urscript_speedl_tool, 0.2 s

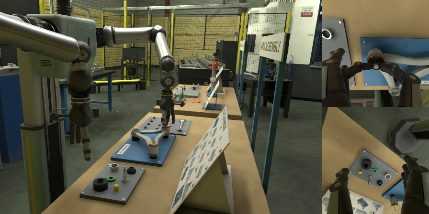R -255 351 813, -1 100 1, -47 -1 88, 126, tips 0 -75 145, 23 74 147, 0 74 147, -23 74 147. L 39 420 1299, 0 100 -2, -27 -2 -96, 14, tips 0 18 129, 23 -78 145, 0 -14 130, -23 -77 145. Base. Camera 499, 1 24 97, 100 -3 0

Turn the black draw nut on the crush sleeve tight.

speedl(in_tool([0.000, 0.000, 0.000, 0.00, 0.00, 0.00]), a=5) # right
rq_move(0) # right
set_thumb([0.000, 0.000, 0.000]) # right
set_index([0.000, 0.000, 0.000]) # right
set_middle([0.000, 0.000, 0.000]) # right
set_ring([0.000, 0.000, 0.000]) # right
speedl(in_tool([0.004, 0.001, 0.005, -0.01, -0.01, 2.02]), a=5) # left
rq_move(255) # left
set_thumb([0.000, 0.000, 0.000]) # left
set_index([0.000, 0.000, 0.000]) # left
set_middle([0.000, 0.000, 0.000]) # left
set_ring([0.000, 0.000, 0.000]) # left
set_base([0.000, 0.000, 0.00])
